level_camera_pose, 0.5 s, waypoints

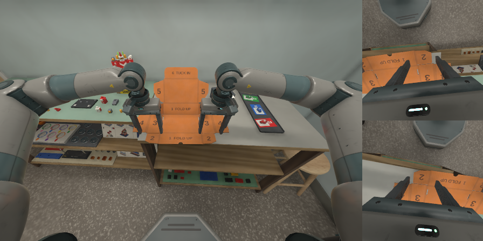R 137 430 362, -3 100 0, -100 -3 1, 87. L -141 430 362, 3 100 0, -100 3 0, 87. Base. Head 0 45. Camera 495, 0 71 71, 100 0 0
R534608340497600500400497501087 L465607340503600500400503500087 B500500500 E500500

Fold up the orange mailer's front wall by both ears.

R534618341 L464618341503600500400503500087 E502501
